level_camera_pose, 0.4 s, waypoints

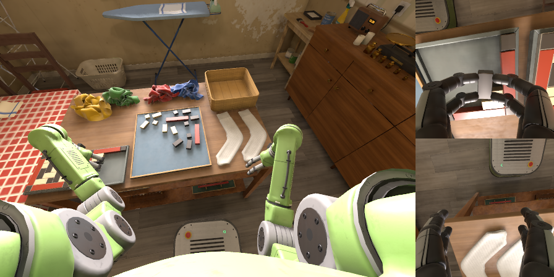R 260 670 277, 0 100 0, -100 0 -8, 126, tips 18 -74 147, 18 74 147, -18 74 147, -18 -74 147. L -537 690 291, 0 100 -1, -100 0 1, 20, tips 18 19 130, 18 -17 131, -18 -18 131, -18 18 131. Base. Camera 741, 0 84 55, 100 0 0
R565668319500600500400500492126t500500500i500500500m500500500r500500500 L366673323500600499400500501020t500500500i500500500m500500500r500500500 B500500500

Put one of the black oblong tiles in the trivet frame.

L360673322500600500401500484006t500496498i500509496m500509495r500490495
